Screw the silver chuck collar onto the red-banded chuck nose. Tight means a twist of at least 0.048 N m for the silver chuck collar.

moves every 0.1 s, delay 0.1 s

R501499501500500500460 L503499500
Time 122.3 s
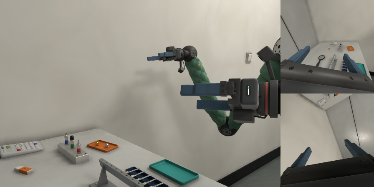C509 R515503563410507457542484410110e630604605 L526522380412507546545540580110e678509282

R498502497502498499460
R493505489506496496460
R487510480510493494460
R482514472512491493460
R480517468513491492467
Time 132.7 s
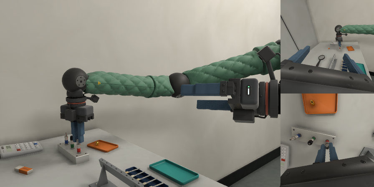C509 R444576461500600500581500441014e545535538 L526522380412507546545540580110e678508282

R501500501500553500500
R501500500500554501500
R501500500500555500500
R501500501500554500500e504507481 L504499500
R501500501500553501500
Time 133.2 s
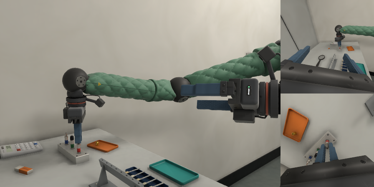C509 R444576461500600500492500400014e547540533 L526522379412507546545540580110e678508282

R501500501500554500500
R501500501500554500500
R501500501500554500500e503504481
R501500501499554500500
R501500501500554500500
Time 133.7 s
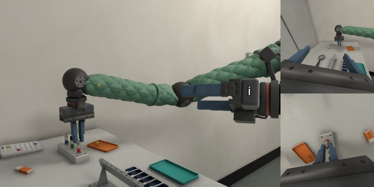C509 R444576461500600500411500454014e549545529 L526522379412507546545540580110e678508282

R501499501500554500500e504504479
R501499501500554500500
R501499501500554500500
R502499501500550501500
R502499502499531501500
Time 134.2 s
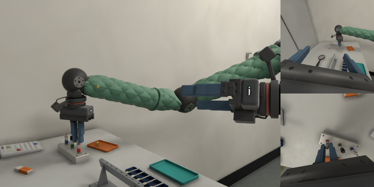C509 R444576461500600501410500543014e551549524 L526522379412507546545540580110e678508282

R502499502499511500500
L503498500
hold
R502499501
R502499501500500499510
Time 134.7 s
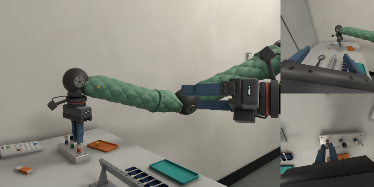C509 R444576461500600500425500566014e552550522 L526522379412507546545540580110e678508282

R502499501500500500508
R502499501500500500500
hold
R501498501
R501500501
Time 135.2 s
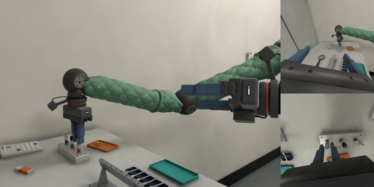C509 R444576461500600500425500566022e552550522 L526522380412507546545540580110e678508282

R501500501500496500500e496490497
R502499501500478500500e490479513
R501498502500459500500e486470521
R500498503500451500500
R501498502499449500500
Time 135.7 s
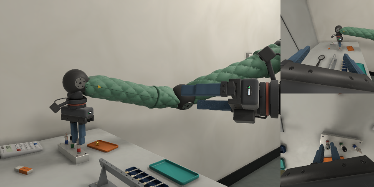C509 R444577461500600501405500530022e548543531 L526522380412507546545540580110e678508282

R502498501499447500500
R501497501499449500500 L503499499
R501497501500448500500
R501498501500449500500
R501498501500448500500
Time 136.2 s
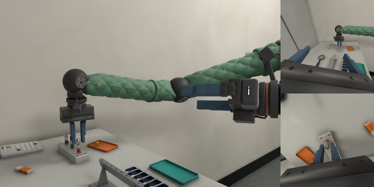C509 R444577461500600500417500444022e546538536 L526522379412507546545540580110e678508282

R501498501500448500500e497490493
R502498501499449500500
R502498501499449500500
R501498502500450500500
R501498501500449500500
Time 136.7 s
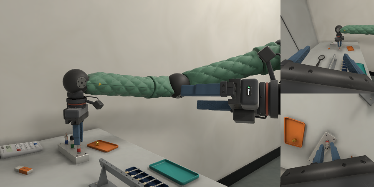C509 R444577461500600500502500400022e545534539 L526522379412507546545540580110e678508282

R501498500500449500500e498493489
R501498501500449500500
R502498501500448500500
R501497501499449500500
R501498501499448500500
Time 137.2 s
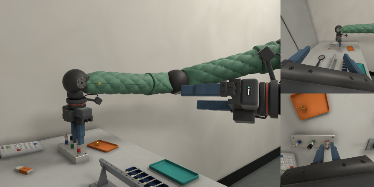C509 R444577461500600501584501446022e544529541 L526522379412507546545540580110e678508282

R501499502500449500500
R501498501500449500500e499495488
R502498500500449500500
R502499501500450500500
R501498502500449500500
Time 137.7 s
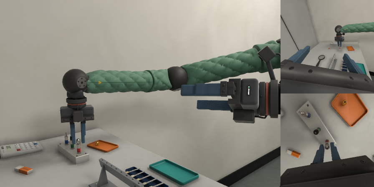C509 R444577461500600500591500541022e543526542 L526522379412507546545540580110e678508282

R501498501500448499500
R501498501500449500500
R501497500499448500500e499497488
R501498501500453500500
R502499500500470500500
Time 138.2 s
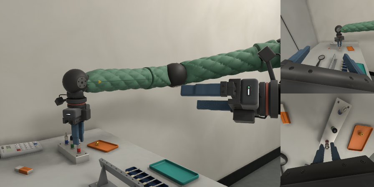C509 R444577461500600500508500600022e542522543 L526522379412507546545540580110e678508282

R502498501500490500500
hold
hold
R501499501500500500479
hold
hold
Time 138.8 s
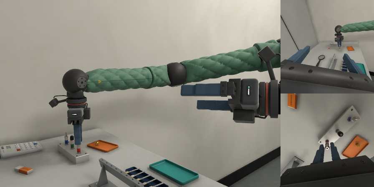C509 R444577461500600500490500600015e542522543 L526522379412507546545540580110e678508282

hold
R501498501500504500500
R501498501500522500500
R501498501499541500500
R501498501499549500500
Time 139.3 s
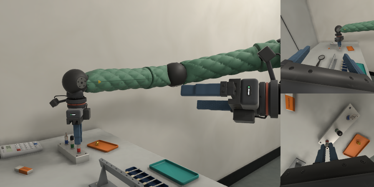C509 R444577461500600500514500599013e542522543 L526522379412507546545540580110e678508282

R501498501500550500500e502508485
R502498501500550500500
R502498501500550500500
R502498501500551500500
R502498501500551500500
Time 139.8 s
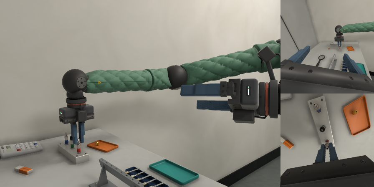C509 R444577461500600500589500545013e543526542 L526522380412507546545540580110e678508282

R502498501500550500500
R502498501500550500500e502509484
R502498501500551500500
R502498501500551500500
R502498501500550500500 L504498499
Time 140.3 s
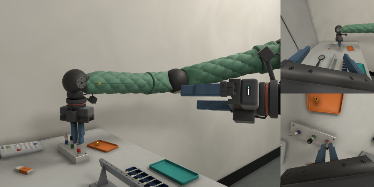C509 R444577461500600500587500452013e544530541 L526522379412507546545540580110e678508282

R502498501500551500500
R502498501500552500500
R502497501500551500500e502507483
R502497501500551500500
R502497501500550500500
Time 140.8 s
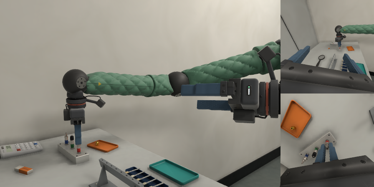C509 R444577461500600500518500402013e545533539 L526522379412507546545540580110e678507282

R502497501500550500500
R502497501500550500500
R502497501500551500500e502506481
R502497501500550500500
R502497501500550500500
